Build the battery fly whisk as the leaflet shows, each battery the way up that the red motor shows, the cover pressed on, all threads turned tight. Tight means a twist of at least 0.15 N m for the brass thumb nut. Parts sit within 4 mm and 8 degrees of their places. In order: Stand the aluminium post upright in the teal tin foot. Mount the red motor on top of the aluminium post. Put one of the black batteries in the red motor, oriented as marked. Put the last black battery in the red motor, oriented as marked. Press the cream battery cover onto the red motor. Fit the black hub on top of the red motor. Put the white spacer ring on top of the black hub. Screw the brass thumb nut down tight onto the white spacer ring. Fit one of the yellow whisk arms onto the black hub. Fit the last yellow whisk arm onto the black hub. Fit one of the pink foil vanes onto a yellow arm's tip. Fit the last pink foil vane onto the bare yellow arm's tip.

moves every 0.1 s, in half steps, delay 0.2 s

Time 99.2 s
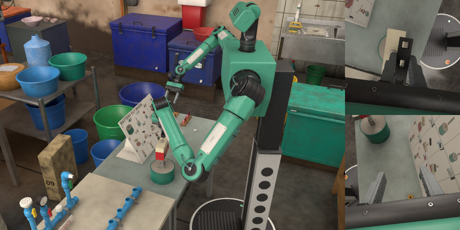C531 R492748710468571437411501546060e578660782 L487741614508593535597499478021e523728519

L498506502
L502502498
hold
hold
hold
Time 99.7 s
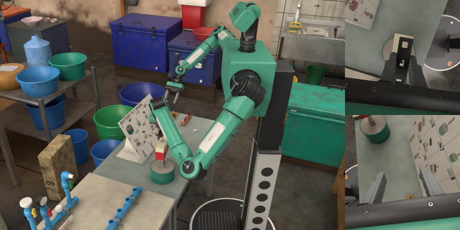C531 R492747710468571437411500546060e579660782 L484743617508593535598500478021e521728523

hold
L502498496
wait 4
L502500498
L502502498
L502506496
L504510496
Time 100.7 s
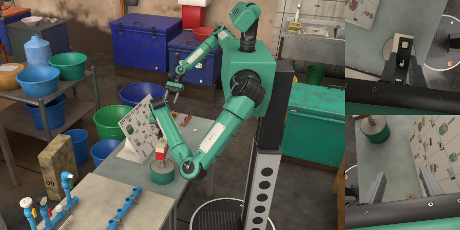C531 R492747710468571437411501546060e579660782 L484743616508593535598500478021e521728522

L504512498
L502510498
L500510498
L502510498
L502510498
